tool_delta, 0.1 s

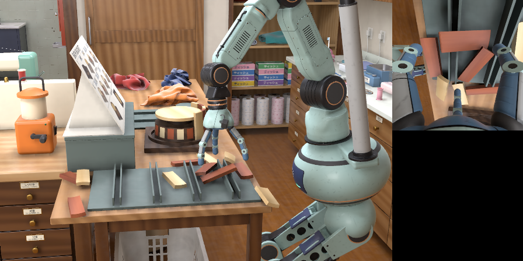R 75 563 1526, 7 99 -13, -94 11 33, 142, tips 0 -79 147, 68 39 147, -69 39 147. Base. Camera 633, 0 30 95, 100 0 0

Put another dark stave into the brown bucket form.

R500504513500500500490t500503501i497498501m503499501 B500500500
